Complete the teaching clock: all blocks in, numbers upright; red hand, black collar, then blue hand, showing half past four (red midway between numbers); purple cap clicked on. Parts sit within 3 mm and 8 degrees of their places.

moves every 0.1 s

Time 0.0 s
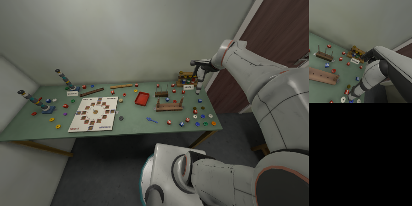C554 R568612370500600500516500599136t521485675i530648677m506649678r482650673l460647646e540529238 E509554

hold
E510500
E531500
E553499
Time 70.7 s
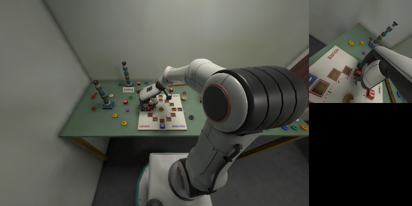C550 R490646359501600500400501500024t522535677i521599678m509562599r486557587l469556579e537531275 E500550

R500489500t500507499i501493499m500500506r500500505l501499505
R498478501501501500500t500502500i500497500m500500505r500500505
R489469509502505500500t500503499i500495499
R478466519504509500500t499498500i499500500
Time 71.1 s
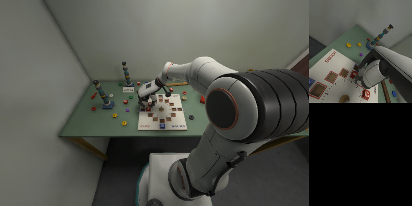C550 R488640360501600501400501502018t522539676i522595678m509562605r486557593l470555584e537530272 E500550

R469468525506512500500
R463471526507514499500t500499501
R460472526508515499500i500501500
R460473525509516499500
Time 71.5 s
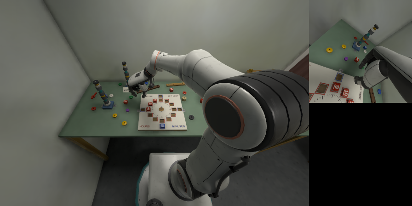C550 R472625373504599510403501524019t521538677i521595678m509562605r486557593l470555584e536530270 E500550

R458473523509516498500
R456473522509516498500
R455474519508515498500
R455473517508515498500
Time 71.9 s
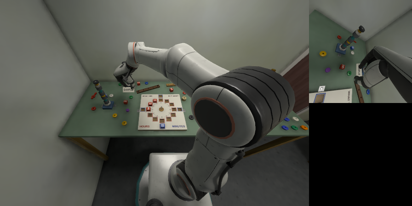C550 R454613383511598518411502546019t521538677i522595678m509562605r486557593l470555584e531531273 E500550

R455474516508515497500
R455475514508514496500
R452474512508515496500
R451474511508515495500
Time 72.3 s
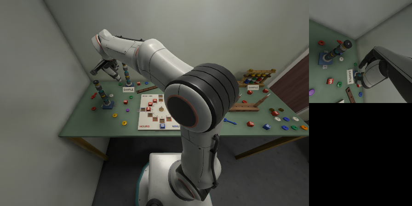C550 R434602389522595524424501565019t521538677i522595678m509562605r486557593l470555584e519534280 E500550

R454478508507514495500
R458483506505513495500
R462488505505511495500
R463505504505511495500
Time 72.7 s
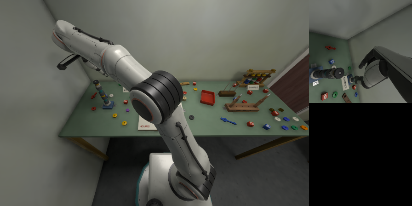C550 R416594393533591525439501579019t521538677i522595678m509562605r486557593l470555584e500545290 E500550

R464523502504511495500
R472540501503508496500
R481550501502505497500
R488553500502504498500
